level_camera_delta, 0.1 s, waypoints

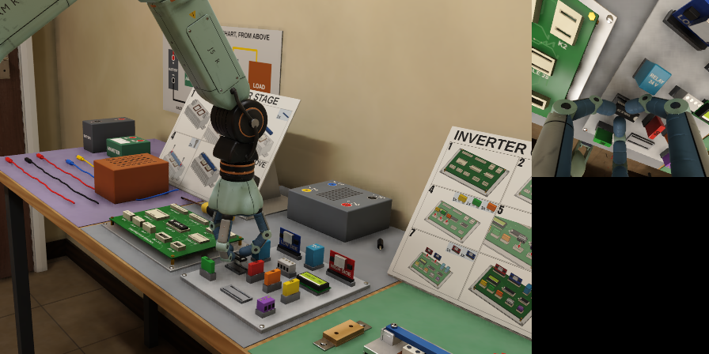R -38 422 937, 0 100 0, 67 0 -74, 16, tips 0 -15 132, 15 7 133, -14 7 133. Base. Camera 451, 1 28 96, 100 -5 0

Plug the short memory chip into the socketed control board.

R496477504500469500485t500501499i495499498m506499497 B499500500
